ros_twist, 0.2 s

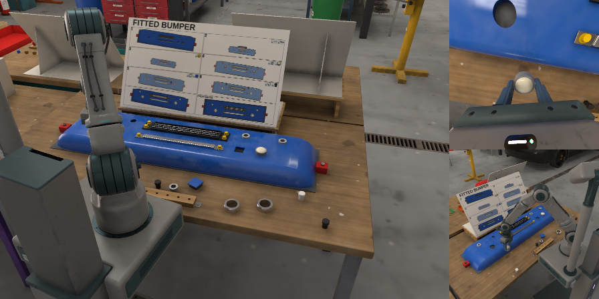R 392 354 108, -2 3 -100, 41 -91 -4, 43. Base. Camera -504 -559 890, 75 33 -57, 41 -91 0

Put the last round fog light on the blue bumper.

twist: {linear: {x: 0.184, y: 0.128, z: 0.023}, angular: {x: 0.04, y: 0.02, z: 0.00}}
gripper: {position: 0.033}
cmd_vel: {linear: {x: 0.000, y: 0.000}, angular: {z: 0.00}}
